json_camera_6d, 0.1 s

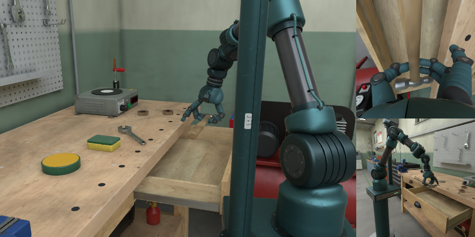R 104 11 1263, -21 92 33, -93 -29 22, 17, tips 0 -21 129, 35 78 145, 12 14 130, -12 15 130, -35 77 145. Camera 562, 1 -96 -28
{"arm": {"position": [0.104, 0.011, 1.263], "rotation": [-0.291, 0.259, -0.921, -0.934, -0.286, 0.215], "gripper": 0.017, "thumb": [0.000, -0.021, 0.129], "index": [0.035, 0.078, 0.145], "middle": [0.012, 0.014, 0.130], "ring": [-0.012, 0.015, 0.130], "little": [-0.035, 0.077, 0.145]}}

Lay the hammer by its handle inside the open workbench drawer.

{"arm": {"position": [0.111, 0.057, 1.280], "rotation": [-0.285, 0.269, -0.920, -0.937, -0.280, 0.208], "gripper": 0.002, "thumb": [0.000, -0.005, 0.118], "index": [0.035, 0.078, 0.145], "middle": [0.012, 0.003, 0.125], "ring": [-0.012, 0.003, 0.125], "little": [-0.035, 0.077, 0.145]}}
